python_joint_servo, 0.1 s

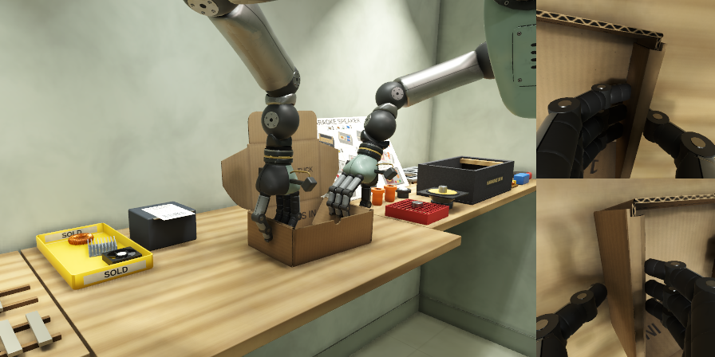R joints 80 40 -104 101 -48 1 61, 506 -69 55, 3 45 -89, 4 89 45, 36, tips 0 -28 145, 23 26 146, 0 26 147, -23 26 147. L joints 93 26 -117 97 -67 -2 72, 513 154 52, 1 6 -100, -4 100 6, 3, tips 0 16 145, 23 -3 143, 0 -5 145, -23 -7 145. Torso joints 772. Base. Camera -105 673 321, 76 -62 -19, -63 -78 0
right.servo_j([1.389, 0.690, -1.808, 1.762, -0.831, 0.010, 1.061])
right.gripper.move(0.036)
right.move_thumb(0.000, -0.028, 0.145)
right.move_index(0.023, 0.026, 0.146)
right.move_middle(0.000, 0.026, 0.147)
right.move_ring(-0.023, 0.026, 0.147)
left.servo_j([1.621, 0.455, -2.049, 1.685, -1.163, -0.034, 1.255])
left.gripper.move(0.003)
left.move_thumb(0.000, 0.016, 0.145)
left.move_index(0.023, -0.003, 0.143)
left.move_middle(0.000, -0.005, 0.145)
left.move_ring(-0.023, -0.007, 0.145)
torso.move(0.772)
base.move(0.000, 0.000, 0.000)

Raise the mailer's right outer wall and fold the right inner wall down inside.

right.servo_j([1.472, 0.497, -1.856, 1.703, -1.065, -0.076, 1.224])
right.gripper.move(0.035)
right.move_index(0.023, 0.025, 0.147)
right.move_middle(0.000, 0.025, 0.147)
right.move_ring(-0.023, 0.025, 0.147)
left.servo_j([1.620, 0.455, -2.050, 1.685, -1.162, -0.036, 1.257])
left.gripper.move(0.000)
left.move_thumb(0.000, -0.016, 0.126)
left.move_index(0.023, 0.007, 0.139)
left.move_middle(0.000, 0.008, 0.139)
left.move_ring(-0.023, 0.007, 0.138)
torso.move(0.771)
